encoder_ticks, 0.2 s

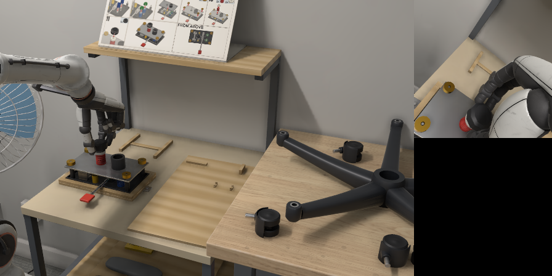R joints -6 -11 120 -12 40 -9, 557 69 125, -1 -1 -100, 100 9 -1, 48, tips 21 32 177, 33 102 178, 9 101 178, -14 57 94, -30 55 85. Torso joints 342. Base. Camera -494 -786 785, 81 39 -44, 43 -90 1
1983,1922,3418,1916,2503,1948,48,21,32,177,33,102,178,9,101,178,-14,57,94,-30,55,85,342,0,0,2048

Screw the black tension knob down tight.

2028,1934,3407,2085,2520,1671,48,21,32,177,33,101,178,9,101,178,-15,57,94,-30,55,84,342,0,0,2048
